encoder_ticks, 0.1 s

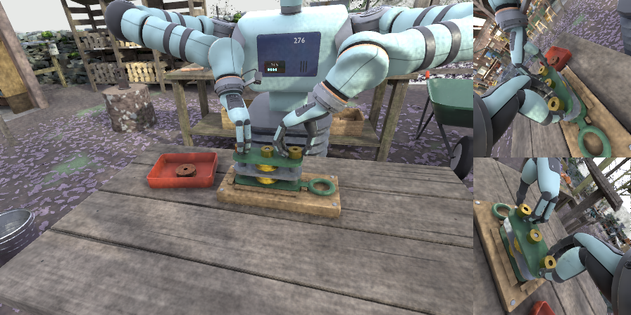R joints 103 58 -91 125 76 -70 96, 465 -60 124, 0 -1 -100, 90 43 -1, 26, tips 13 21 104, 18 59 105, 3 59 105. L joints 90 59 -77 107 121 -57 -8, 468 60 121, 0 1 -100, -9 100 1, 26, tips 14 -21 104, 19 -59 105, 4 -60 104. Torso joints 211. Base. Camera 932 79 377, -82 -27 -50, -28 96 -7
3225,2706,1008,3471,2909,1256,3145,26,13,21,104,18,59,105,3,59,105,3069,2720,1173,3268,3420,1401,1956,26,14,-21,104,19,-59,105,4,-60,104,211,0,0,2048

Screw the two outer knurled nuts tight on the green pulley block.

3186,2757,1028,3415,3021,1484,2626,29,12,19,105,18,60,105,3,61,105,3138,2753,1082,3384,3097,1485,2462,31,15,-18,104,19,-61,105,4,-61,104,211,0,0,2048
